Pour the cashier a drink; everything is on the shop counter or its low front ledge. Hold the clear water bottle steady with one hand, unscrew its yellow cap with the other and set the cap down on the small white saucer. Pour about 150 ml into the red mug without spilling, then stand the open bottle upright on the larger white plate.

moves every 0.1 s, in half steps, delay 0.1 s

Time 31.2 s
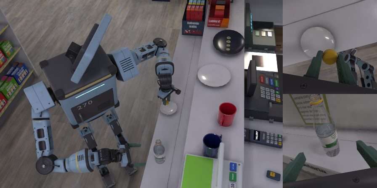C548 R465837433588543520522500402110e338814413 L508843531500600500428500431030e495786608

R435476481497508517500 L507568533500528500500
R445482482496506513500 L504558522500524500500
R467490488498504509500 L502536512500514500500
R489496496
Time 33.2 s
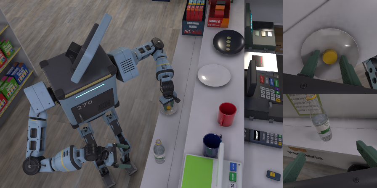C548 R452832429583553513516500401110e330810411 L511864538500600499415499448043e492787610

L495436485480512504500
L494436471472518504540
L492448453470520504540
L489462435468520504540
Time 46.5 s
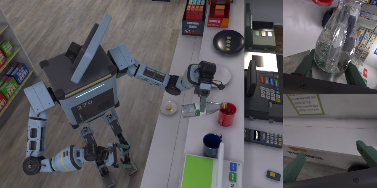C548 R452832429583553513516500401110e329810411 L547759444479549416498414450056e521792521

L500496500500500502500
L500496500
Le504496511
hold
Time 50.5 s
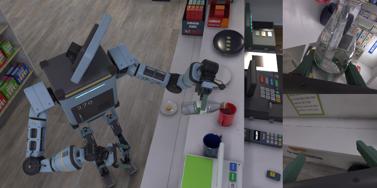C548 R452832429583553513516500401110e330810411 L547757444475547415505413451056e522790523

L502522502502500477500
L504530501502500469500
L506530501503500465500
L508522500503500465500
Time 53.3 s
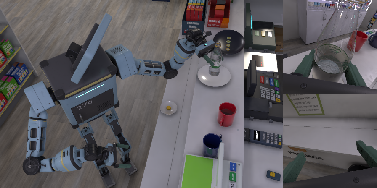C548 R452832429584553513516500401110e330810411 L580755524552531420416499446056e514806568

hold
hold
hold
L500500500
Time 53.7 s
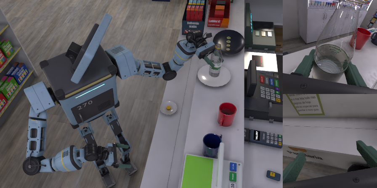C548 R452832429584553513516500401110e330810411 L581757524552531420416499445056e513807568

hold
hold
L498498500502500498500
hold
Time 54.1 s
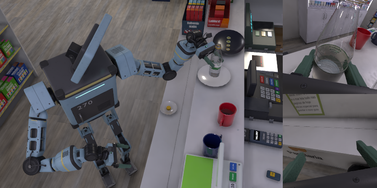C548 R452832429584553513516500401110e330810411 L581758524552531420416499445056e513807568

hold
hold
hold
hold
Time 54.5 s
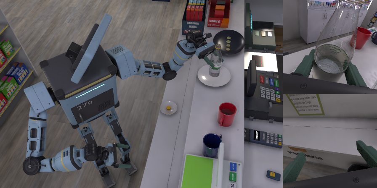C548 R452832429584553513516500401110e330810411 L581757524552531420416500445056e513807568

hold
hold
hold
L501510506
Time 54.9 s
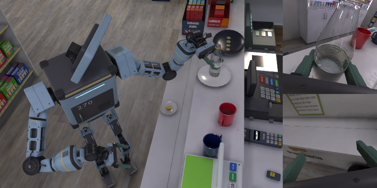C548 R452832429584553513516500401110e330810411 L581757524552531420416500445056e513807568

L504522509
L504526509
L501522506e492516491
L500516502
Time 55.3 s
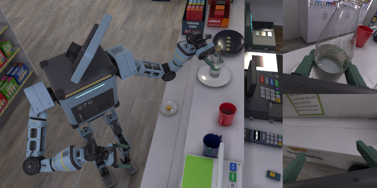C548 R452832429583553513516500401110e330810411 L581762526552531420416500445056e511810567

L500510500
L500508500
L500508498502500500500
hold
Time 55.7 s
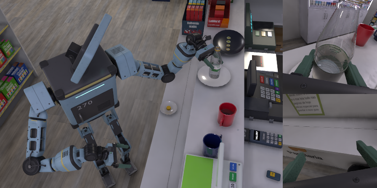C548 R451832429584553513516500401110e330810411 L581763526552530420416501445056e511811567

hold
L502506498500500502540
L500502502500500502540
L487494519500500502540
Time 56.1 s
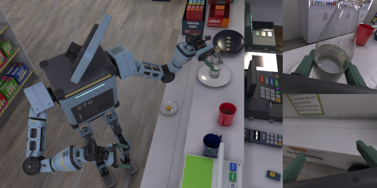C548 R451832429583553513516500401110e330811411 L581763526552531421416501445066e511811567

L473484540500500500537
L462482557
L458480566e493494528
L460478563e489486547
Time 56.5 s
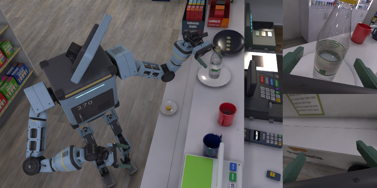C548 R451832429584553513516500401110e330811411 L575760536553530421416501445110e509811571

L463474559e485480558
L468470551e487478556
L473472540e491478545
L486484521
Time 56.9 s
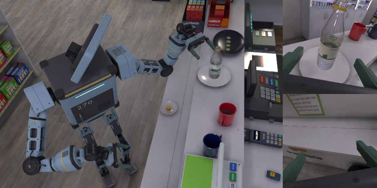C548 R451832429584553513516500401110e330811411 L567754547552531421416501445110e507807582

L497494507
hold
hold
hold
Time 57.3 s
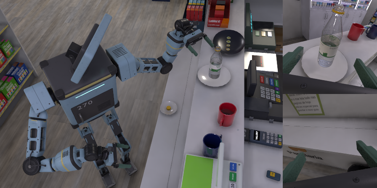C548 R452832429583553513516500401110e330810411 L566753549552531421416501445110e507806583

hold
hold
hold
hold
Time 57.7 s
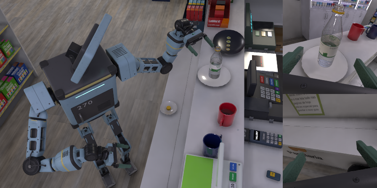C548 R452832429584553513516500401110e330810411 L566753549552531421416501445110e507806583

hold
hold
hold
hold
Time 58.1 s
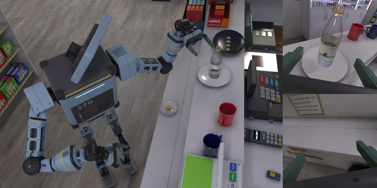C548 R452832429584553513516500401110e330810411 L566753549552531421416501445110e507806583

hold
hold
hold
hold
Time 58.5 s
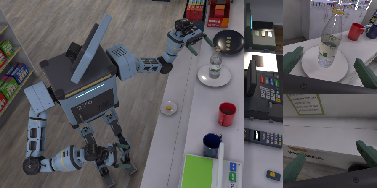C548 R452832429584553513516500401110e330810411 L566753549552531421416501445110e507806583

done
